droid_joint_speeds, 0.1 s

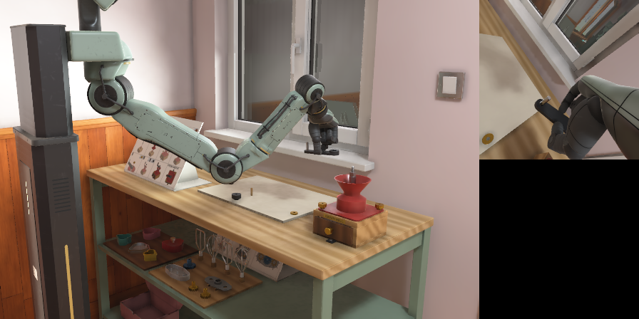R joints 36 52 88 35 -111 -44, 684 -287 220, 9 -7 -99, 88 47 5, 11, tips 22 35 129, 23 76 131, 8 54 75, -13 52 68. Torso joints 512. Base. Camera -444 -1419 573, 56 80 -23, 82 -57 0

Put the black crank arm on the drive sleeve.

[0.26, 0.21, -0.20, -0.19, 0.03, 0.20, 1.00, 0.000, 0.000, 0.000, 0.000, 0.000, 0.000, 0.000, 0.000, 0.000, 0.000, 0.000, 0.000, 0.000, 0.000, 0.000, 0.00]
